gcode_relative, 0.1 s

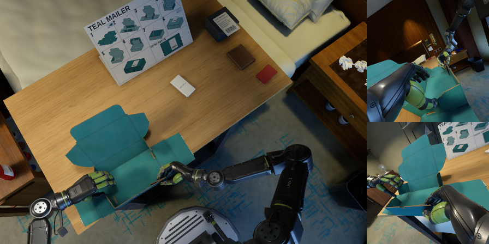R 394 -59 50, 12 89 -44, 99 -13 0, 3, tips 15 39 123, 21 57 125, 4 57 125, -13 57 122, -27 56 109. L 485 125 85, -18 -56 -81, -7 83 -55, 61, tips 15 -9 124, 21 -85 125, 4 -84 125, -13 -85 122, -28 -87 109. Base. Camera 264 -67 1125, 25 -18 -95, -58 -81 1

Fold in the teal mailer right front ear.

T1 G91 G1 X0.0 Y0.0 Z0.0 A0.0 B0.0 C0.0 S0.0
T2 G91 G1 X0.2 Y0.6 Z-0.1 A-0.2 B0.2 C0.0 S61.1
